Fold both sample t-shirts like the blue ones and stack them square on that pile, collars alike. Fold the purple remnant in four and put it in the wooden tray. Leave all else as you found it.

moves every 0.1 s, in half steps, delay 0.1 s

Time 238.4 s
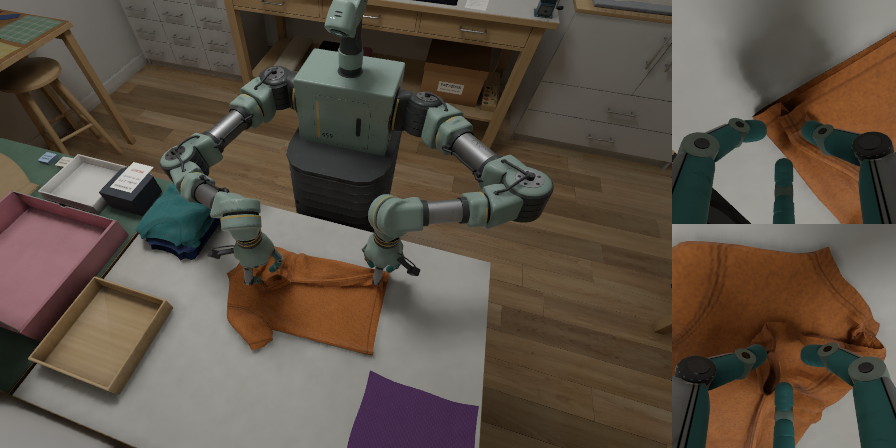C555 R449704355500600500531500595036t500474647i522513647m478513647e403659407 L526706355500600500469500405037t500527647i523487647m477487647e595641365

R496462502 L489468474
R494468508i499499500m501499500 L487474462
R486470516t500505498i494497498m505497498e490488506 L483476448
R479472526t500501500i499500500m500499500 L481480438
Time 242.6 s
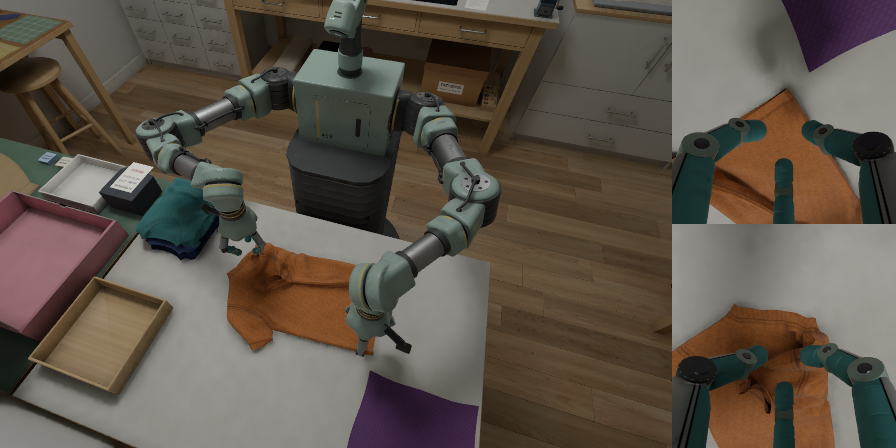C555 R439699370500600500584500554035t500475647i522513647m478513647e390648419 L513699311500600500469500405037t500527647i523487647m477487647e566638358

R518514488500544500500t500498500
R518514486498544500500
R518514486498544500500
R518514486500542500500
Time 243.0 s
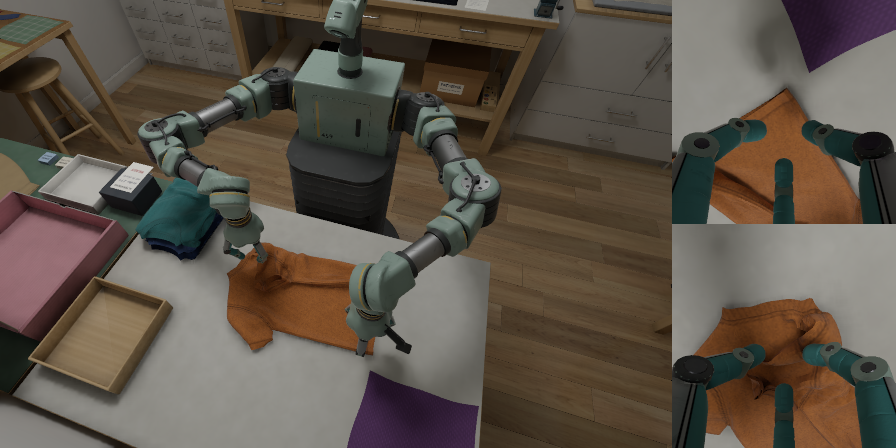C555 R442702367500600500596500528039t500472647i524514647m476514647e392647416 L513699311500600500469500405037t500527647i523487647m477487647e566638358

R516514486500540500500
R514516488500538500500
R512520492498536500500
R508524496500530500500
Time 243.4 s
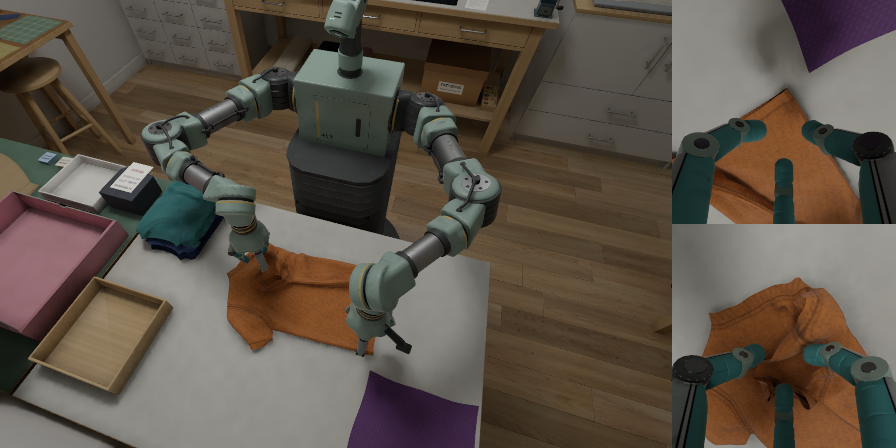C555 R445705364500600500600500503039t500472647i524514647m476514647e395647414 L513699311500600500469500405037t500527647i523487647m477487647e566637358

R504528500500524500500
R502534500500516500500
R500538502t500501500i499499500m501500500
R502528502t500505499i494496498m505497498
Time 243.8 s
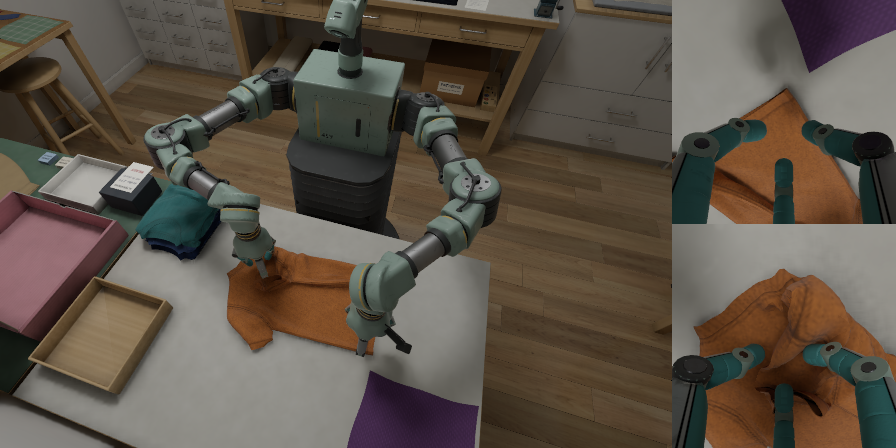C555 R446710363500600500599500487039t500472647i524514647m476514647e396649413 L513699311500600500469500405037t500527647i523487647m477487647e566637358

R502514502t500504500i497498500m503498500
Rt500506498i493496497m507496497
R502500502t500513494i484491492m516490492
Rt500502500i498499500m502499500
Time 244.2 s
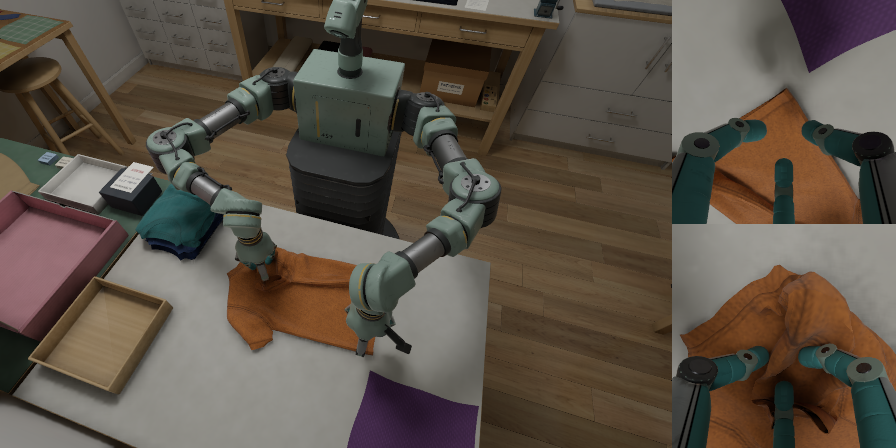C555 R446714363500600500599500486030t500477646i520511646m480512646e396651412 L513699311500600500469500405037t500527647i523487647m477487647e566638358

Rt500507498i492495497m508496497
R502498502t500513494i485491491m515492491
Rt500524486i473484478m527484479
R504498500t500518490i479488484m521488485
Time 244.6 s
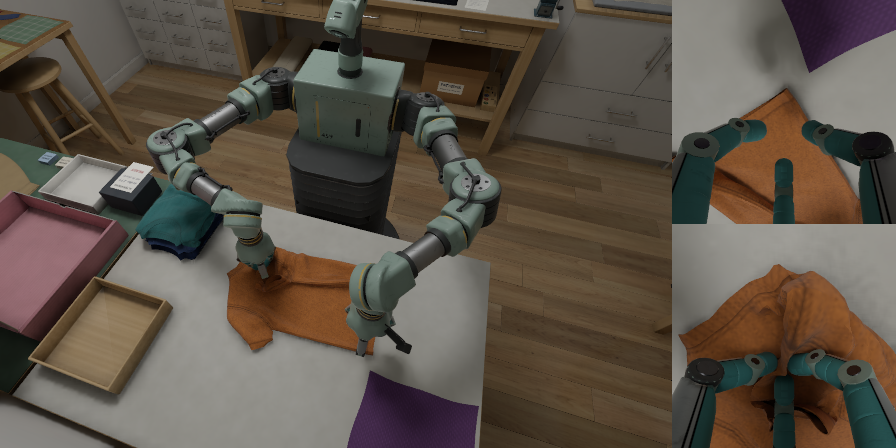C555 R446714363500600500599500486004t500488642i507504641m492505640e396652412 L513699311500600500469500405037t500527647i523487647m477487647e567638358

Rt500519489i479487483m519488485
Ri478486482m520488484
R502496502t500519488
Rt500520487i477486480m521487482
R502496502
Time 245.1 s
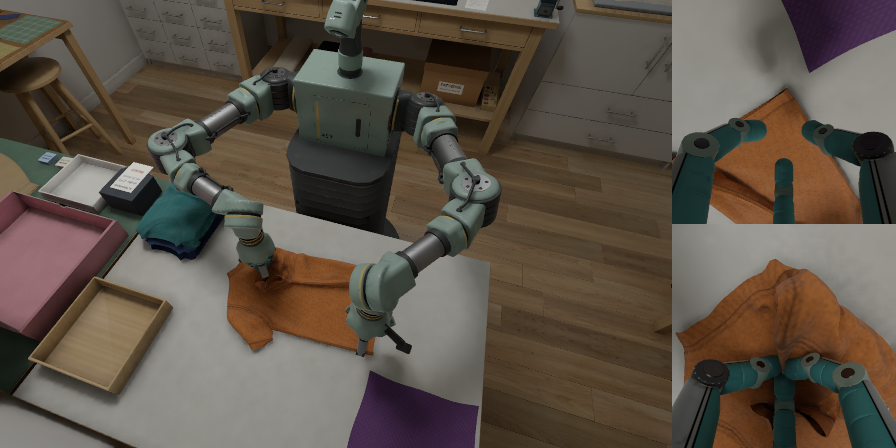C555 R447714363500600500599500486000t500490642i506504641m495503640e397652412 L513699311500600500469500405037t500527647i523487647m477487647e567638358

R502498502t500521487
Ri476485480
R502498502m522487482
R504498502m522486481
Rt500521486i476484479
Rt500522486
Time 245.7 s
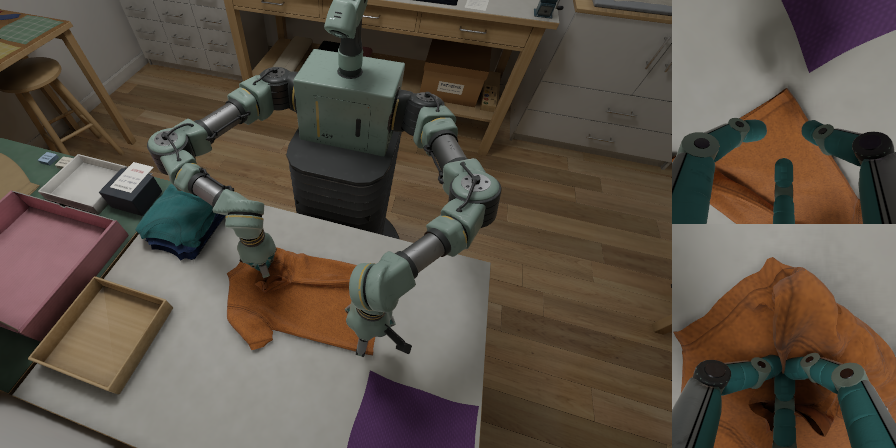C555 R448714363500600500599500486000t500490643i506504642m495503640e397652412 L513699311500600500469500405037t500527647i523487647m477487647e566638358

Rm523486480
hold
Ri475484478
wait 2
R500492506
R498484510
R496478516
R496474518
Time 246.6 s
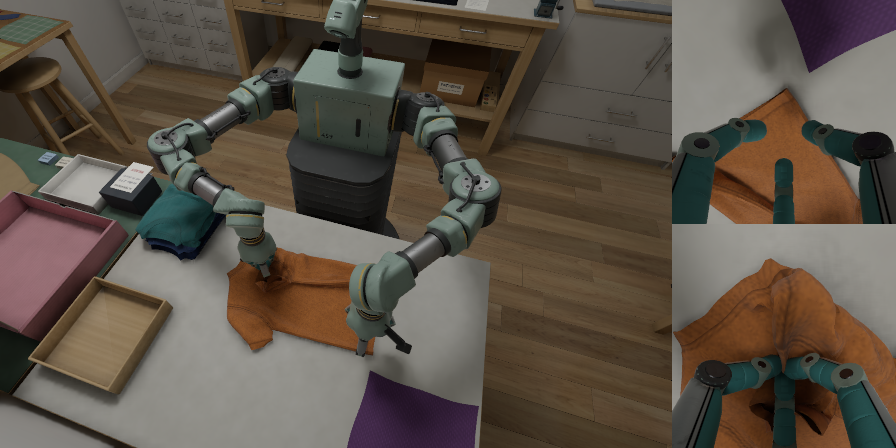C555 R448713363500600500599500486000t500490643i506504642m496503641e397651412 L513699311500600500469500405037t500527647i523487647m477487647e566638358

R496472520
R496470522
R496470522
R496472522
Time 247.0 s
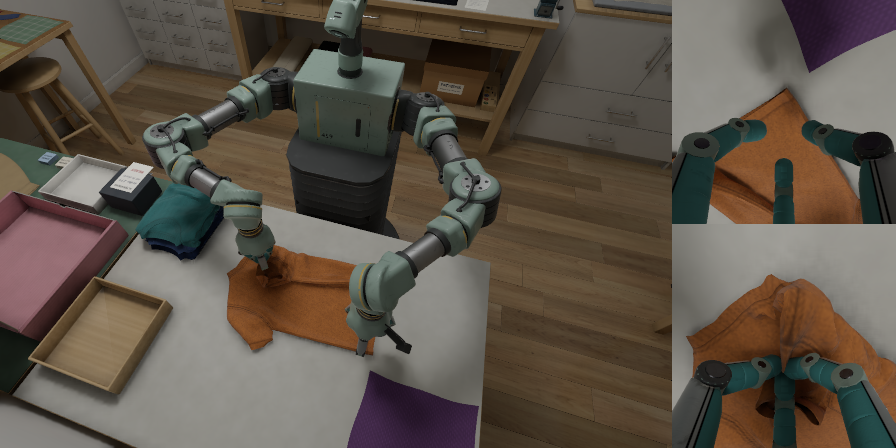C555 R447709366500600500599500486000t500490643i506504642m496503641e395647414 L513699311500600500469500405037t500527647i523487647m477487647e567637358

R498476518
R498480516
R498486510
hold
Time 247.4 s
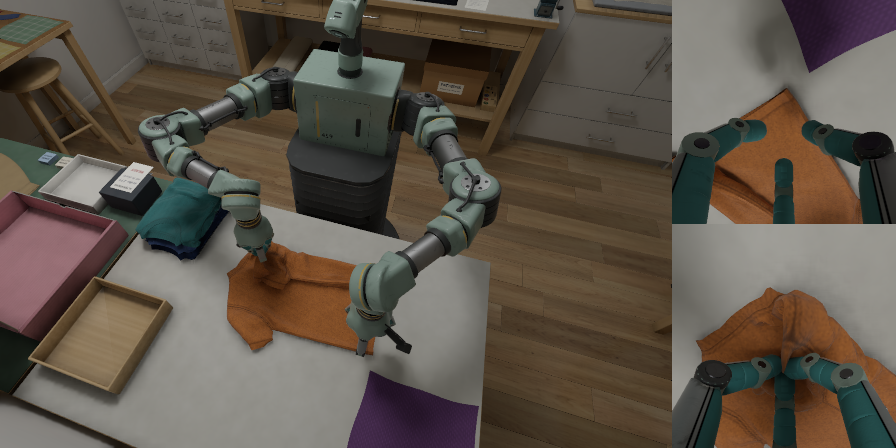C555 R446705369500600500599500486000t500490643i506504642m495503641e393644416 L513699311500600500469500405037t500527647i523487647m477487647e566638358

hold
R500496502
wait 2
R500492512498500500500e496510502
R498488520496500500500e488506510
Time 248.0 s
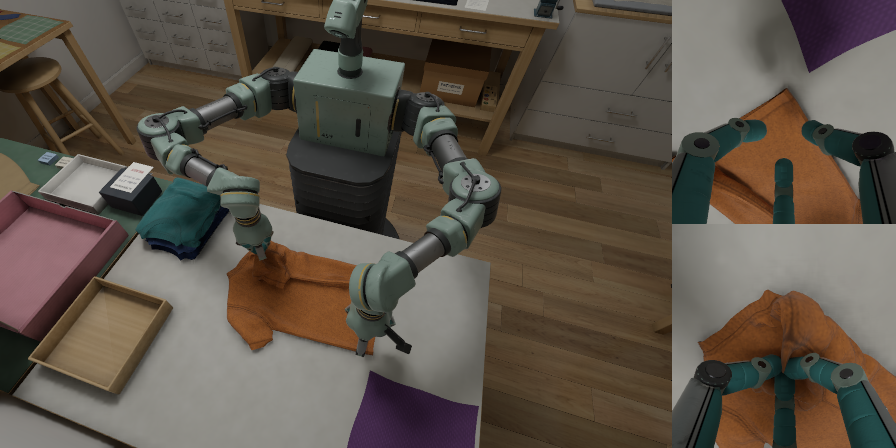C555 R446704370500600500599500486000t500490643i506504642m495503641e393643416 L513699311500600500469500405037t500527647i523487647m477487647e566638358

R497482530492502502500
R497480536492502502500
R497480542492504502500
R499482544492504502500
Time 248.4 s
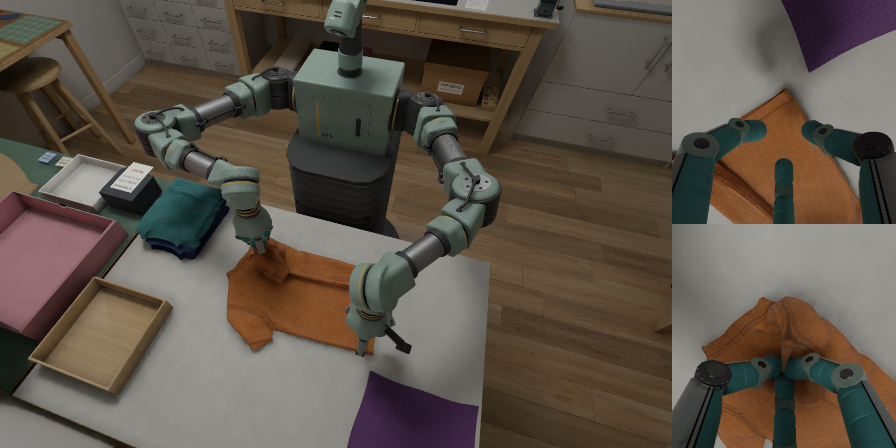C555 R446702374499600496599501485000t500490643i506504642m496503641e390642419 L513699311500600500469500405037t500527647i523487647m477487647e566637358

R497486546490504504500
R499490548490504504500
R499494550490504502500
R499496550492506502500
